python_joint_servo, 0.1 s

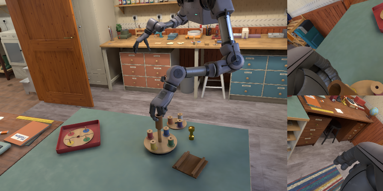R joints -33 53 139 18 -62 43, 350 -360 276, 0 0 -100, 100 0 0, 96, tips 15 -12 123, 26 105 124, 5 106 125, -16 106 122, -40 102 103. L joints -4 33 99 13 -60 36, 467 488 182, 2 -1 -100, -90 -43 -2, 27, tips 15 -25 124, 22 -68 125, 5 -66 125, -12 -43 56, -28 -40 51. Torso joints 631. Base. Camera 691 1377 763, -16 -88 -45, -97 22 -9
right.servo_j([-0.581, 0.926, 2.417, 0.310, -1.079, 0.746])
right.gripper.move(0.096)
right.move_thumb(0.015, -0.012, 0.123)
right.move_index(0.026, 0.105, 0.124)
right.move_middle(0.005, 0.106, 0.125)
right.move_ring(-0.016, 0.106, 0.122)
right.move_little(-0.040, 0.102, 0.103)
left.servo_j([-0.076, 0.572, 1.726, 0.222, -1.054, 0.622])
left.gripper.move(0.027)
left.move_thumb(0.015, -0.025, 0.124)
left.move_index(0.022, -0.068, 0.125)
left.move_middle(0.005, -0.066, 0.125)
left.move_ring(-0.012, -0.043, 0.056)
left.move_little(-0.028, -0.040, 0.051)
torso.move(0.631)
base.move(0.000, 0.000, 0.000)

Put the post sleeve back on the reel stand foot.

right.servo_j([-0.581, 0.927, 2.417, 0.311, -1.078, 0.748])
left.servo_j([-0.070, 0.545, 1.682, 0.204, -1.018, 0.605])
left.gripper.move(0.012)
left.move_thumb(0.016, -0.038, 0.121)
left.move_index(0.022, -0.061, 0.123)
left.move_middle(0.005, -0.061, 0.123)
left.move_ring(-0.012, -0.042, 0.056)
left.move_little(-0.027, -0.040, 0.051)
